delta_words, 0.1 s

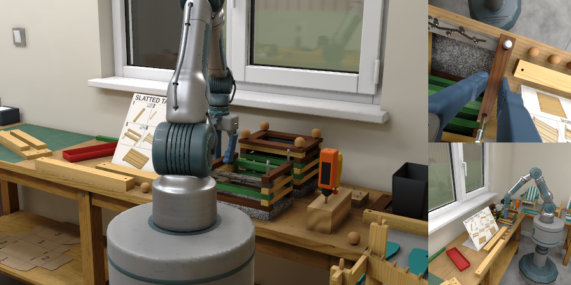R 17 515 1671, 0 100 0, -84 0 54, 23. Base. Camera 647, 0 27 96, 100 0 0

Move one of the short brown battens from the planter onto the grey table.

R up 7 tipaway 0 close 11
